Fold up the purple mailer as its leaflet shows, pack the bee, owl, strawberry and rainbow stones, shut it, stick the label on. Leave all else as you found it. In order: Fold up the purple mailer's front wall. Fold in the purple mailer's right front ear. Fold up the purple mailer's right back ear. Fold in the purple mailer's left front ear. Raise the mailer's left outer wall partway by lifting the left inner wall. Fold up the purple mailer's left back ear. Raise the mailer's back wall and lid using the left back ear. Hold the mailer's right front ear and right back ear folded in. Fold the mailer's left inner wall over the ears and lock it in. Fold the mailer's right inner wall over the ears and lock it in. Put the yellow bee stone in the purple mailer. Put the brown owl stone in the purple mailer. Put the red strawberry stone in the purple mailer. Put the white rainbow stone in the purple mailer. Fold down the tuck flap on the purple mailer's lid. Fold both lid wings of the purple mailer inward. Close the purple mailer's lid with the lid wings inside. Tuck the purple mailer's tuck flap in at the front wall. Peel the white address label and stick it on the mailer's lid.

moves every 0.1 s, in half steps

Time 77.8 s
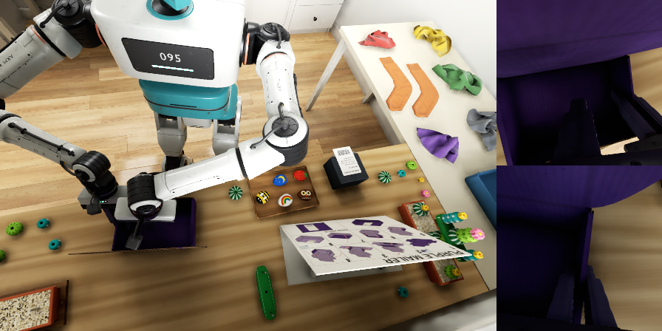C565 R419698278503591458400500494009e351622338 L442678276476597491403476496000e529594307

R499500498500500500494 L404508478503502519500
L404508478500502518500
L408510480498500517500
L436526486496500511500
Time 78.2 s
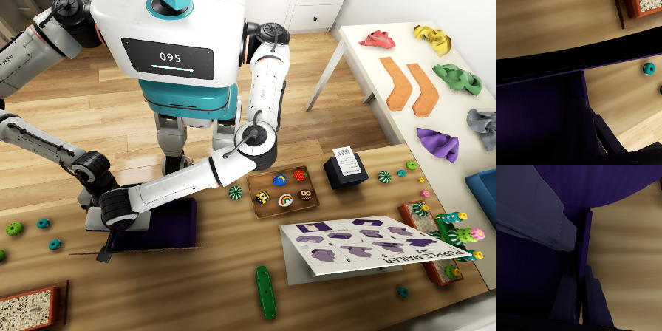C565 R419698278502591458400500494008e351621338 L422680272464593493407464497000e515603307

L467538491497500505500
L488528495
L496512498
L502514499
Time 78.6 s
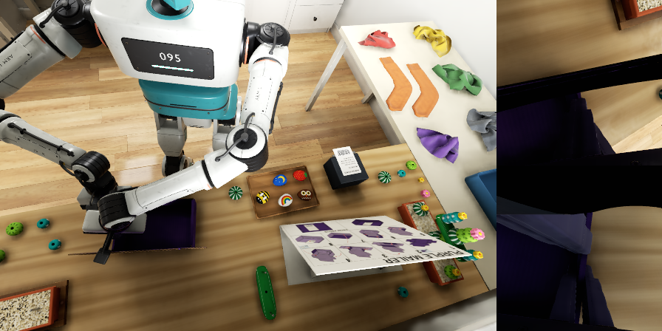C565 R419698277502591458400500494008e351621338 L420685271463593492407463497000e511607307

L506526501
L508538501500500500500
R501500502500500500505 L510548499
L510550499
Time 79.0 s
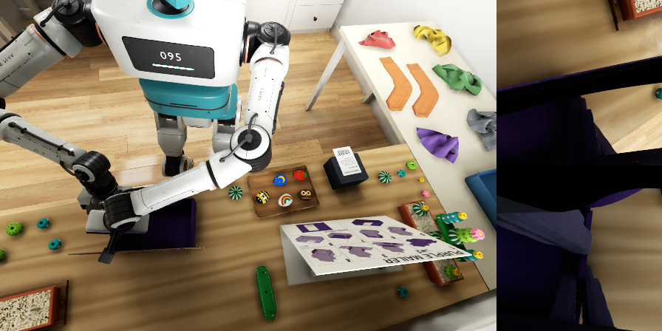C565 R419698277502591458400499494008e351621338 L420685271460591491409459498000e513608307

hold
hold
hold
R499502496502500499497
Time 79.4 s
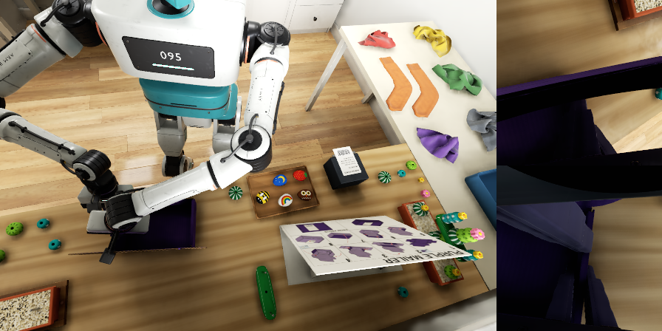C565 R419698278502591458400500494013e351622338 L420685271459591492409459498000e513608307

hold
R499504496500500500500
R500504497500500500497
hold
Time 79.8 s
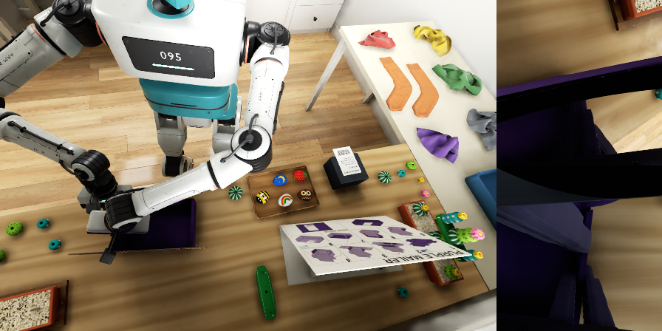C565 R419698278503591458400500494009e350621338 L420685271459591492409459498000e513608307

L510548499
hold
hold
hold
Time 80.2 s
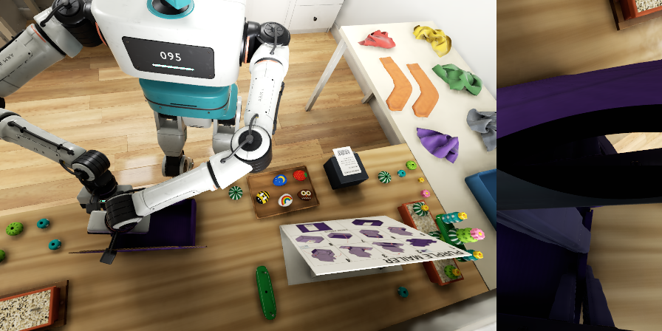C565 R419698278502591458400500495009e351621338 L420686271459591492409459498000e513608307

R502504496500500500515
hold
hold
hold
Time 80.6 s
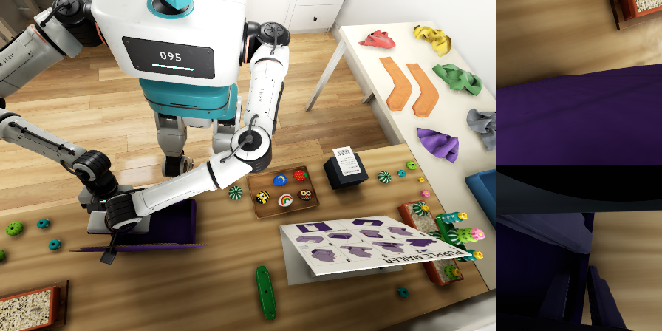C565 R419698278502590457400500494024e351622338 L420686271460591492409459498000e513609307

hold
hold
R497488503 L509524498
R498462510 L507490496
R499442514 L527466498498502488500
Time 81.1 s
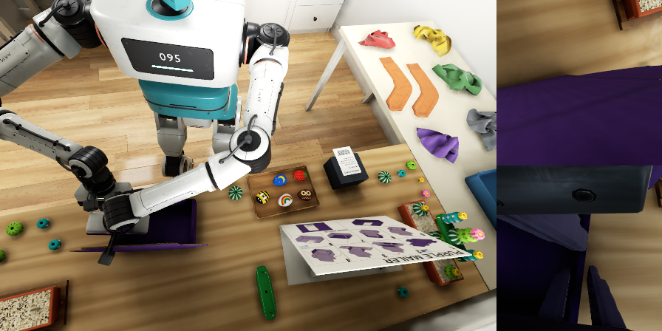C565 R419693279502591458400500495024e350620338 L421684270462592492408462498000e513608307

R500434518 L559456505500502487500
R491434523504502499485e483462511 L588468512502500483500e557450497
R475438526513500497500 L600478513502498483500
R446452532526498491476 L600482513502498483500
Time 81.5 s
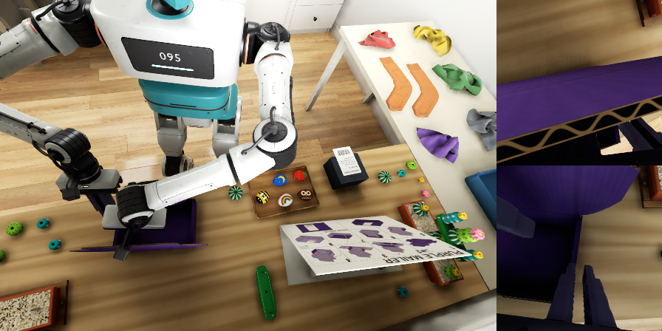C565 R415678285504593464400502494001e346612341 L440677273473596492404473497000e524598306

R411472540543498485500 L601484512503500482500
R390482542550496482500 L602488516503504485522
R384484542547496482500 L603496524501512486500
R412488535535496486500 L607504531501520486540
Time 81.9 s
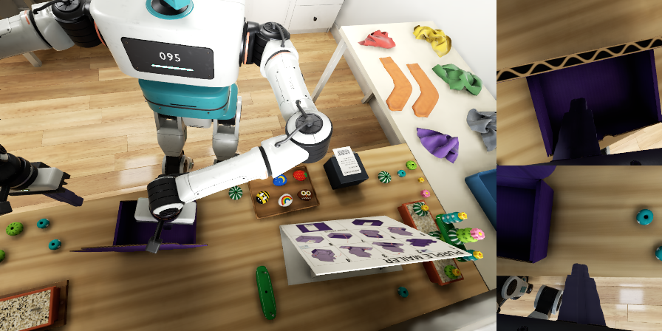C565 R391674293517599496401516495000e336608355 L462675278483598494401483503000e539592308

R460496518 L606512537501528489540
R494500505506500501500 L607518538501532492540e584496526
R501502502 L609518540501532492533e581494532
L610518541501532489500e583498537
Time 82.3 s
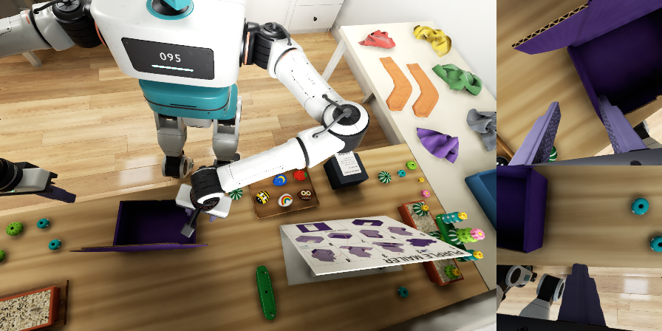C565 R389673294518598501402518496000e335608357 L485678286488599497404489525056e558591314

L611518543501534489500e579502541
L610518541501532492500e579506548
L610520541501532492500e577504555
L610520541501530492500
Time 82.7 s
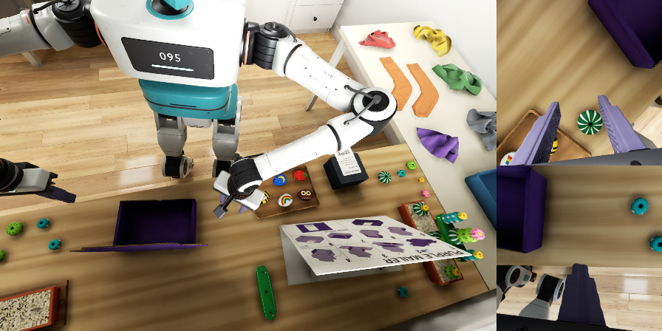C565 R389674294518598501402518496000e335608357 L509682296494600499413495548056e576592325

L608518543501528492500
L610516541501526492500
L611518543501524492500
L584514532501516494500
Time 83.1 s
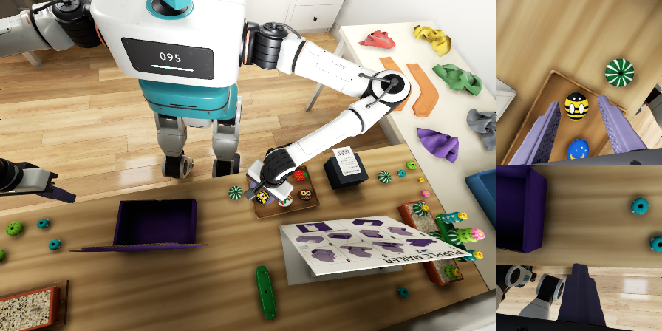C565 R389674294518598501402518496000e335608357 L532686305499600500423499564056e591596343

L538508515500508497500
L508502504
hold
hold
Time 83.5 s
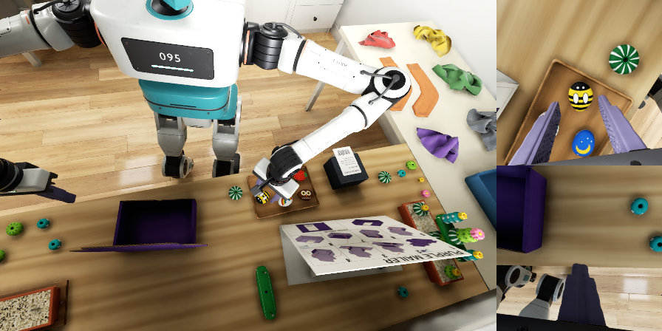C565 R389674294517598501402518496000e335608357 L535687306499600500424500565056e594597348

L500500497
L500504497
L501530502500506500500
L503556503500512500500e494508487
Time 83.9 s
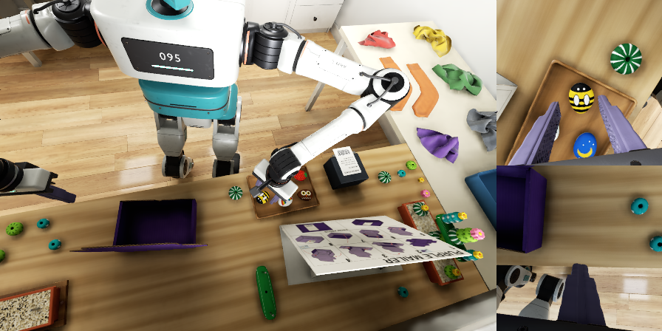C565 R389674294517598501402518496000e335608357 L535691307500600500426500568056e594598347

L503558503500510500500
L501546502
L500538503500502500500
L500532500
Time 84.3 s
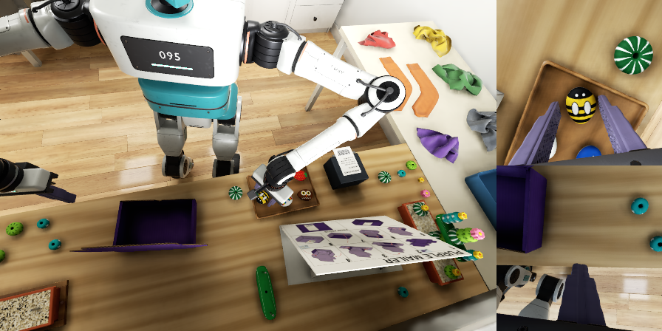C565 R389674294517598501402517496000e335607357 L535701307500600500429500570056e592600344

L499520498
L500506500
hold
L500500500500500500475
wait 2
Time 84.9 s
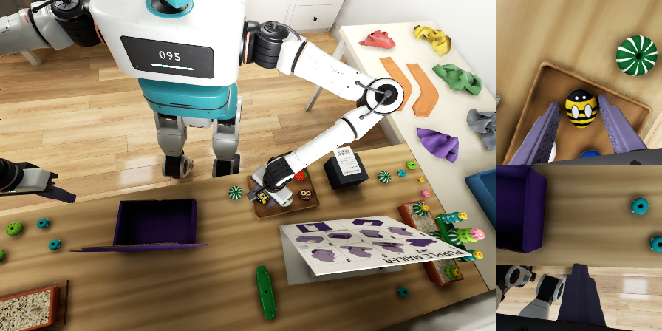C565 R389674294517598501402517496000e335607357 L535702307500600500429500570056e592601343

hold
hold
hold
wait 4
L500496503
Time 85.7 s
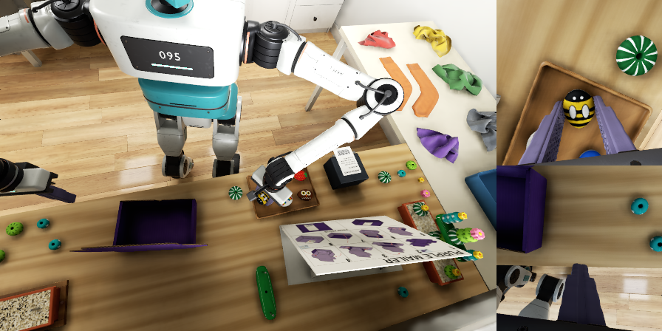C565 R389674294517598501402517496000e335607357 L535702307500600500429500570043e592601343

hold
hold
hold
L493468501498494501500
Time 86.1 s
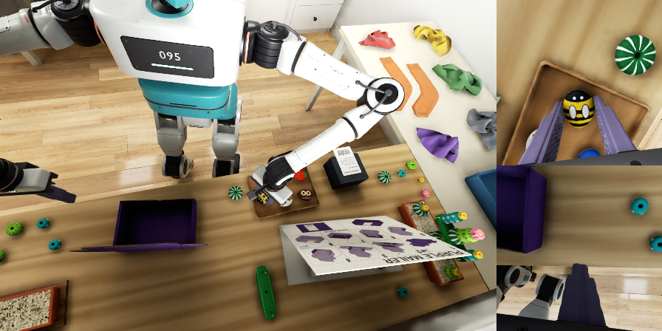C565 R389674294517598501402517496000e335607357 L535701307500600500429500570043e592601343

L479438499496486501500
L442434496496474501500
L409446490494464502500e454472439
L389454483493462504500e435470422
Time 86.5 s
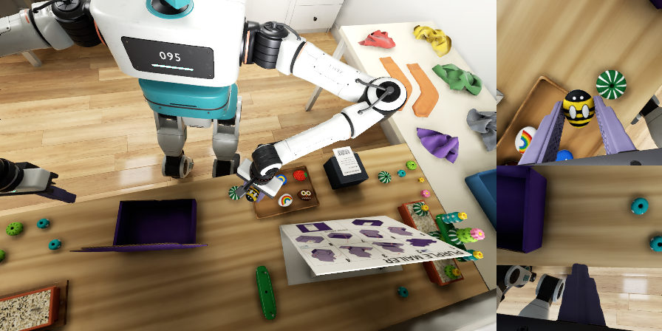C565 R389674294517598501402517496000e335607357 L521688305499600495415502553043e588596338

L387460477493464504500e422474419
L388468471494466505500e412480422
L388474466494470505500
L387480461494472505500
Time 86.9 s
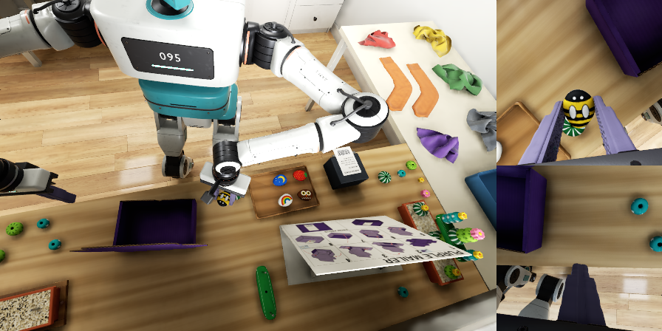C565 R389674294517598501402517496000e335608356 L496681298499600490405502531043e570592321

L386484463495470504500
L386488460493470504500
L387490458493472504500
L389494454493474504500e389500473
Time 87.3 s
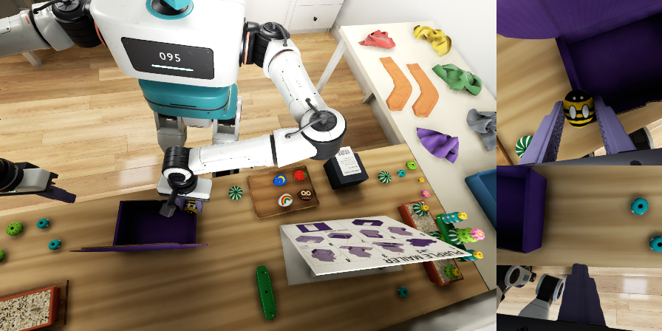C565 R389674294517598501402517496000e335608356 L471679289500599486400501509043e546592310

L393496446494478502500
L396498438494484502500
L405502436495488504500
L421520443497492503500
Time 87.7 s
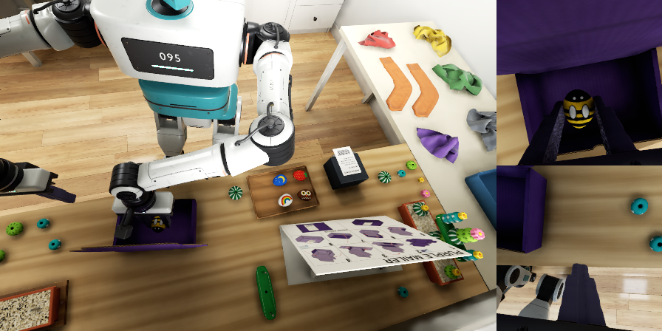C565 R389674294517598501402517496000e335608356 L450679277501599484400500497043e522594307

L439538452497494503500
L466554468
L487562485
L499564493
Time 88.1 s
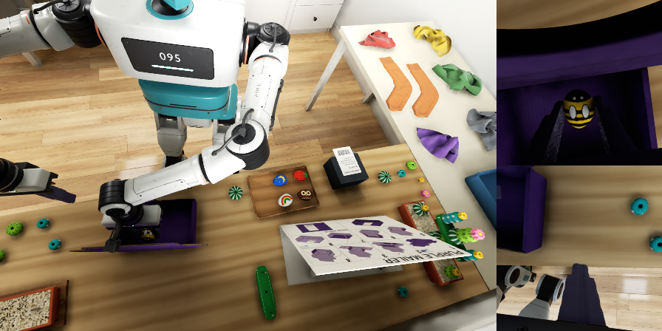C565 R389674294517598501402517496000e335608357 L443691272500599483400500495043e510603308

L502560496
L502552499
L502538499499500498513
L502520499
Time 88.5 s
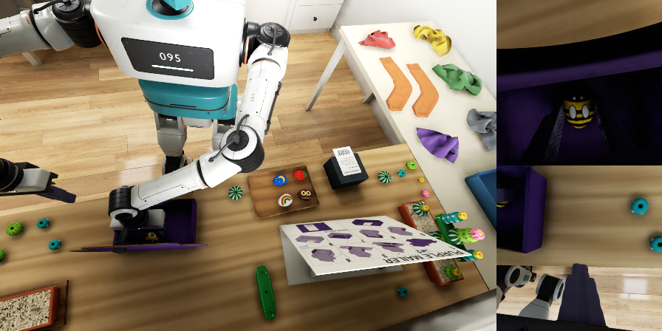C565 R389674294517598501402517496000e335608357 L443701271501599483400500495043e508609308

L502506499
hold
hold
hold
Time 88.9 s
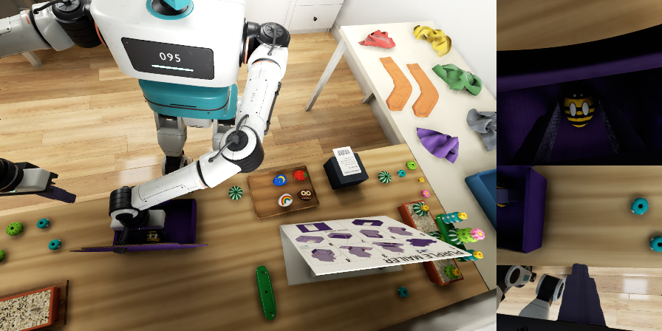C565 R389674294517598501402517496000e335608357 L443701271501598483400500495056e508610308

hold
hold
hold
L500472500500498500500
L500442500501496502500
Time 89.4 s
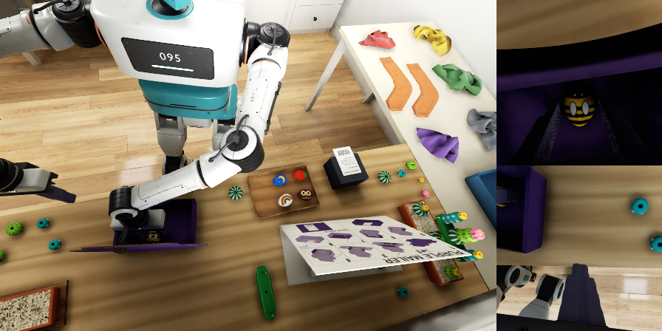C565 R389674294517598501402518496000e335608357 L443699271501598483400500495056e509609308

L503428500501494502500
L511430504500492500500
L532434510501484502500
L561444517503474503500
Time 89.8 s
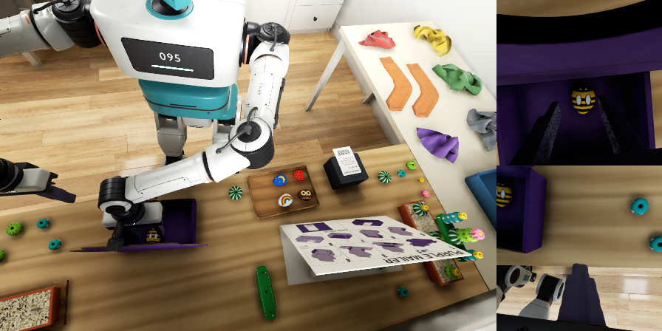C565 R389674294518598501402518496000e335608357 L446684272501599483401499487056e514599307

L590468524503466503500
L608492530504462502500e599472501
L615504532505458503500
L615506532505456503500
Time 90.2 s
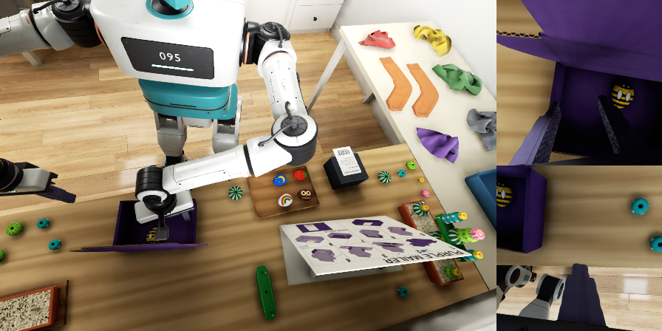C565 R389674294518598501402518496000e335608357 L468680278503599485408497460056e536593307

L618508532505456503500
L618510532505456503500
L616508533505456503500
L616508533504456502500
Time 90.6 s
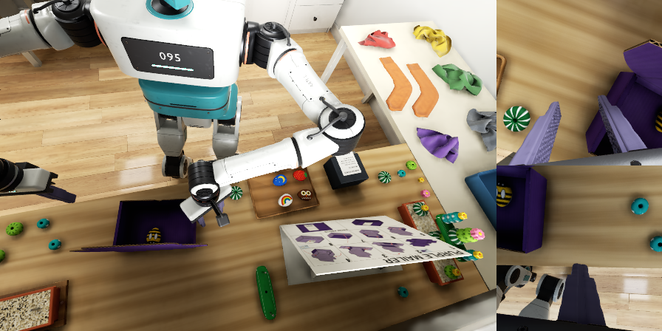C565 R389674294518598501402518496000e335608357 L493681286503599489426495432056e559593314

L616506533504456502500e597496557
L616506533505456503500
L615506532505456503500
L615508532505456503500
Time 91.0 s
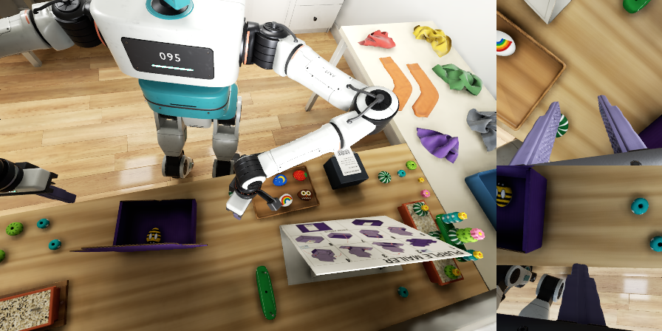C565 R389674294518598501402518496000e335608357 L518683293503600493453495412056e581594329

L615508532504458502500
L615506532504458502500
L615506532504460502500
L615506532504462502500
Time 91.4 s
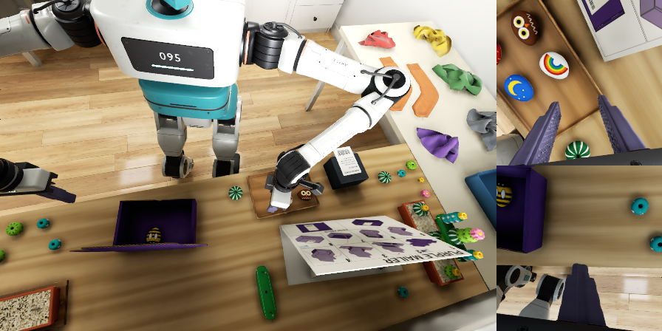C565 R389674294518598501402518496000e335608357 L543684300502600497483497402056e596599351

L615506532504466502500
L615506532504468502500
L615506532503470500500
L607506528503474500500
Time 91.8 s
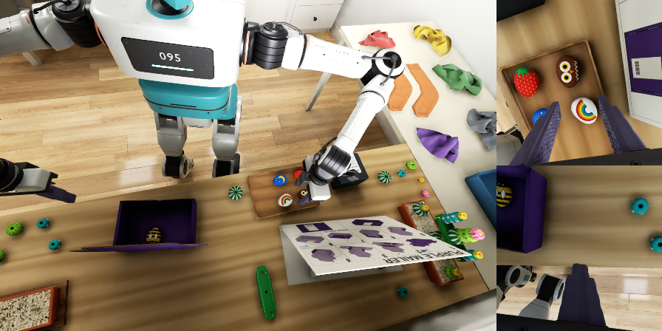C565 R389674294518598501402518496000e335608357 L568685308500600499508499400056e603604373

L567504517502484499500
L522500508
L501500502
L499500498
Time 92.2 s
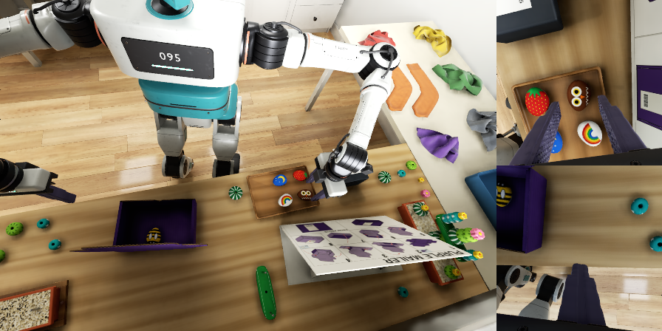C565 R389674294518598501402518496000e335608357 L576686310500600500515500401056e603606380

L499506498
L498532501500504500500
L497558503500508500500
L498560501
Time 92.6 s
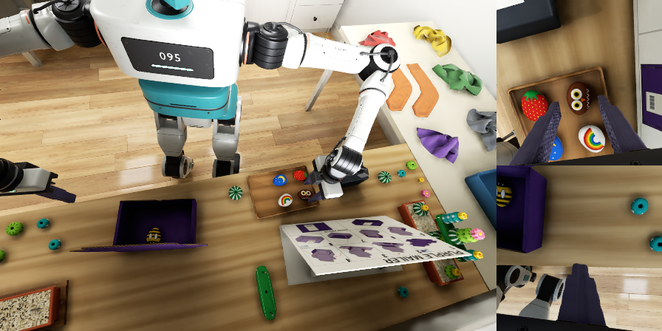C565 R389674294517598501402517496000e335608357 L576692311500600500512500401056e603605378

L498550501
L498540501500502500500
L500532500
L499518498
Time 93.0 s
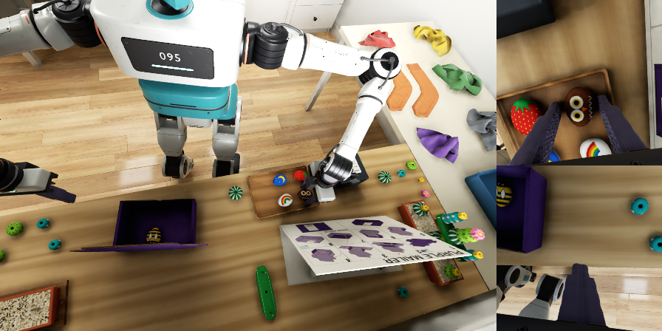C565 R389674294517598501402517496000e335608357 L576702311500600500510500401056e603605374

L500506500
hold
L500500500498500501476
hold
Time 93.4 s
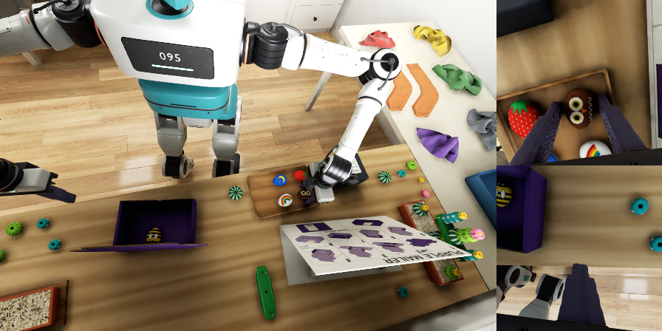C565 R389674294517598501402517496000e335608357 L576702311500600500510500401056e603605374

L500500500500500500500
hold
hold
hold
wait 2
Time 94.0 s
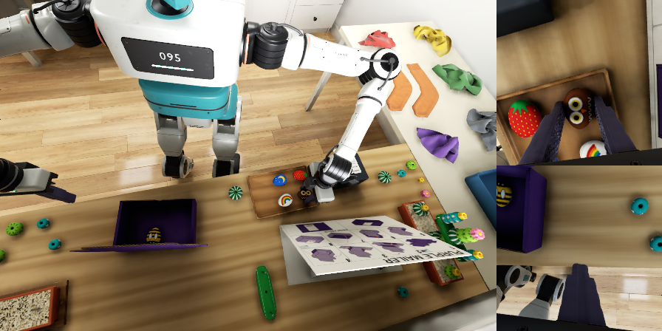C565 R389674294517598501402517496000e335608357 L576702311500600500510500401043e603605374

L489470499499508498500
L469442497499518498500
L432446494497528497500
L397466489497536497500
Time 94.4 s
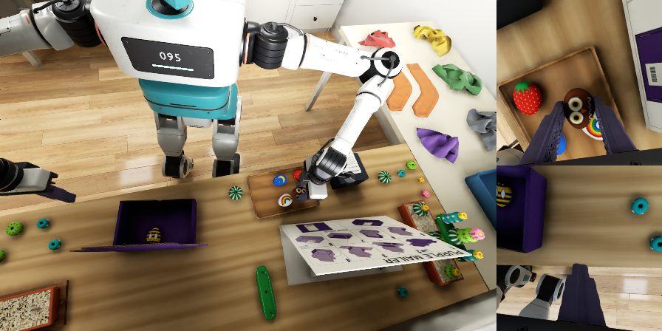C565 R389674294517598501402517496000e335608357 L565693309502600498495498400043e603605374

Re499500498 L379476486497540497500e482482413
L375476482497542497500
L379476476497546497500
L379478473497550497500
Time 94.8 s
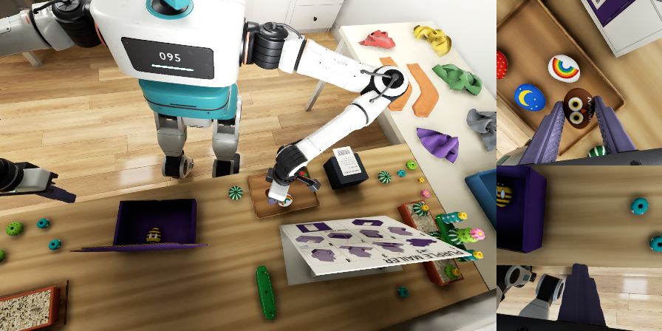C565 R389674294517598501402517496000e335608356 L539688305504600495462497408043e597601352

L381478469496550498500e434474393
L381478466496550498500
L381480464495550497500
L380482462496550495500
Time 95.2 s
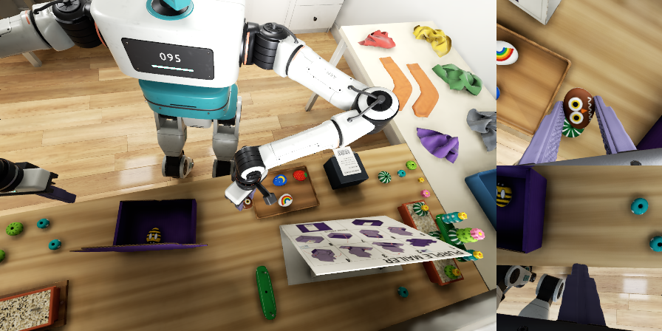C565 R389674294517598501402517496000e335608356 L513684297505599491430497429043e580596329

L382484458497546497500
L382486455496544498500
L385488453496544498500e401490447
L385490450496544498500e395494455
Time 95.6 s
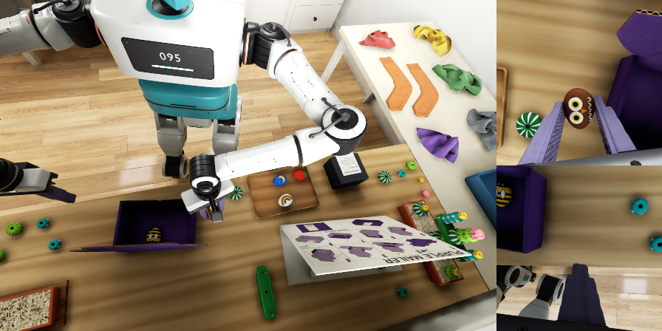C565 R389674294517598501402517496000e335608356 L488681287504599488410498456043e558594314

L387490446495544497500e398498465
L391496445495546497500
L404510447496542498500
L422528453494536499500
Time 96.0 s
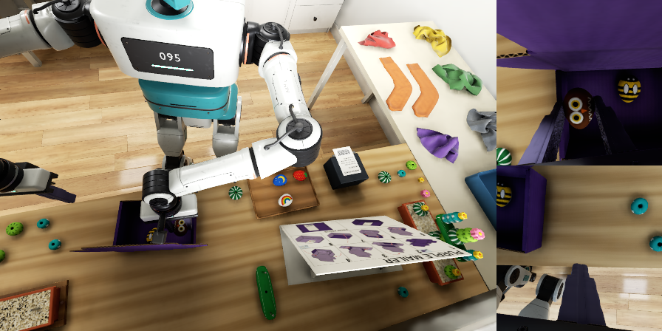C565 R389674294517598501402517496000e335608357 L465682275502599485401500487043e536595307

L453548469496524501500
L482562484497510500500
L496566493
L500562497
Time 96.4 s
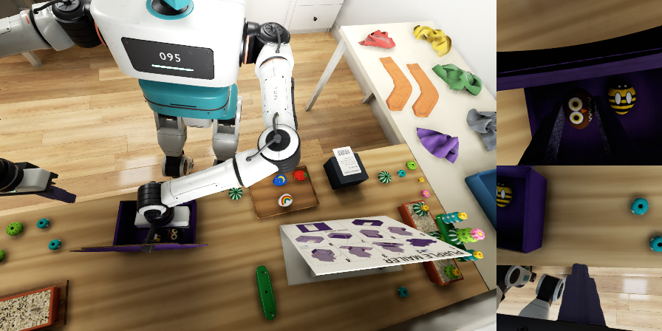C565 R389674294517598501402517496000e335608357 L461695272501599483400500495043e528603306

L503552500
L503540500500500500513
L502522499
L500508500
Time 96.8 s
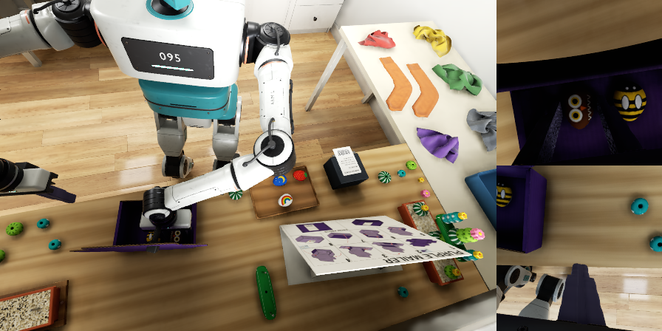C565 R389674294517598501402517496000e335608357 L461702272501599483400500495056e526608306

hold
hold
hold
hold
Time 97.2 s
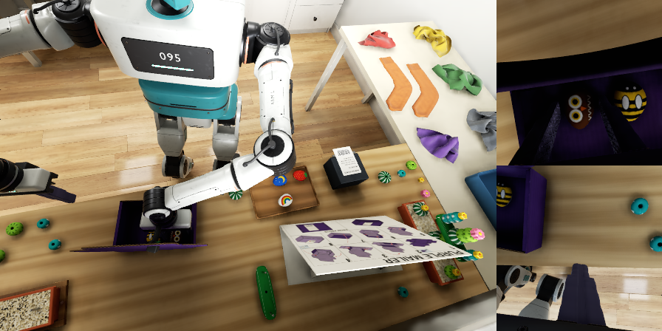C565 R389674294517598501402517496000e335608357 L461702272501599483400500495056e526608306

L500470500
L500440500500498500500
L501428502500494500500
L509430505501492502500
